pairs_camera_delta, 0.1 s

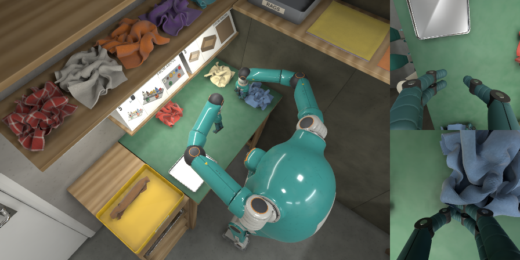R 295 -220 1766, 6 43 90, 79 54 -30, 0, tips 0 -5 146, 12 6 148, -12 0 145. L 97 -18 1485, -1 51 86, -67 -64 37, 30, tips 0 24 146, 12 -23 147, -12 -23 147. Base. Camera 1422, 1 -51 -86

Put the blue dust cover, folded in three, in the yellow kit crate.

R: position x=-2 y=+0 z=-3 rotation rx=-0.6 ry=-0.7 rz=+0.4 thumb thumb_x=+0 thumb_y=+19 thumb_z=-11 index index_x=+0 index_y=-19 index_z=-10 middle middle_x=+0 middle_y=-10 middle_z=-5 | L: thumb thumb_x=+0 thumb_y=+0 thumb_z=+0 index index_x=+0 index_y=+0 index_z=+0 middle middle_x=+0 middle_y=+0 middle_z=+0 | base forward=+0 left=+0 turn_left=+0.0
